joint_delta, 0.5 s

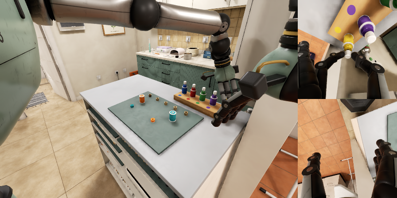R joints 122 40 -119 123 -71 16 80, 446 -191 245, 0 0 -100, 0 100 0, 126, tips 0 -75 145, 23 74 147, 0 74 147, -23 74 147. L joints 84 0 -103 20 -61 18 -19, 771 83 114, 23 -25 -94, 71 71 -2, 13, tips 0 17 144, 23 -90 139, 0 -13 146, -23 -89 140. Torso joints 864. Base. Camera 211 -253 422, 36 79 -49, 90 -44 -5

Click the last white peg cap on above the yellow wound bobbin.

L499496493493502507501511t500506500i500498499m500494500r500498499 B500500500
